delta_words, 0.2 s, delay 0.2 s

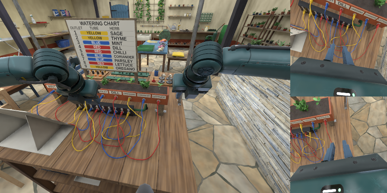R 150 261 373, 4 86 52, 100 0 -7, 25. L -204 273 358, 4 86 51, 100 0 -8, 25. Base. Head 0 35. Camera 579, 0 58 82, 100 0 0

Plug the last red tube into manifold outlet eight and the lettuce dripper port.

R right 48 up 67 near 85 tipnear 1 ccw 3 L left 16 up 72 near 76 ccw 3 B500500500
